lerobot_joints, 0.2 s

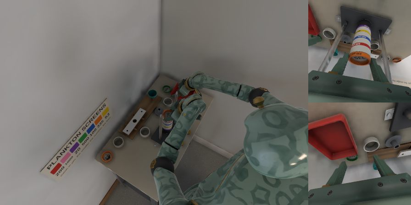R joints 52 33 -55 76 66 -64 27, 626 -215 97, 49 22 -84, -41 91 0, 72. L joints 48 -11 -59 84 55 -144 136, 488 -47 183, 48 22 -85, -41 91 0, 57. Torso joints 346. Base. Camera 116 291 1051, 46 -30 -83, -57 -82 -1
{"right_j1.pos": 52.0, "right_j2.pos": 33.1, "right_j3.pos": -54.8, "right_j4.pos": 75.6, "right_j5.pos": 66.0, "right_j6.pos": -64.5, "right_j7.pos": 27.1, "right_grip.pos": 66, "left_j1.pos": 48.0, "left_j2.pos": -11.2, "left_j3.pos": -58.9, "left_j4.pos": 84.3, "left_j5.pos": 55.0, "left_j6.pos": -144.2, "left_j7.pos": 136.5, "left_grip.pos": 52, "t1.pos": 345.7, "forward.pos": 0.0, "left.pos": 0.0, "turn_left.pos": 0.0}

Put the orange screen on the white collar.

{"right_j1.pos": 52.0, "right_j2.pos": 33.0, "right_j3.pos": -54.8, "right_j4.pos": 75.6, "right_j5.pos": 66.0, "right_j6.pos": -64.4, "right_j7.pos": 27.1, "right_grip.pos": 66, "left_j1.pos": 48.1, "left_j2.pos": -11.1, "left_j3.pos": -59.0, "left_j4.pos": 84.3, "left_j5.pos": 54.9, "left_j6.pos": -143.8, "left_j7.pos": 136.3, "left_grip.pos": 47, "t1.pos": 345.7, "forward.pos": -0.1, "left.pos": 0.1, "turn_left.pos": 0.0}
